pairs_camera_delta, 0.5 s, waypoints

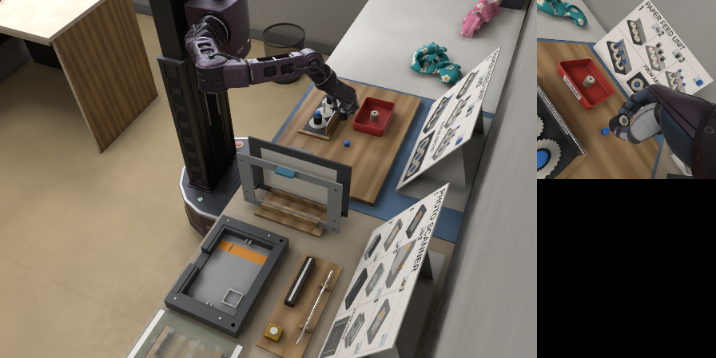R 222 -202 1510, 7 68 73, 99 6 -15, 19, tips 13 23 105, 20 54 106, 5 55 105, -9 35 47, -18 35 43. Base. Camera 1130, -6 -67 -74

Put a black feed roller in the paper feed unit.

position x=-45 y=-75 z=+91 rotation rx=+0.4 ry=-0.3 rz=+0.1 grip=-15 thumb thumb_x=+1 thumb_y=+12 thumb_z=-3 index index_x=-1 index_y=-8 index_z=-2 middle middle_x=+0 middle_y=-5 middle_z=-2 ring ring_x=+0 ring_y=+0 ring_z=+0 little little_x=+0 little_y=+0 little_z=+0 | base forward=+0 left=+0 turn_left=+0.0
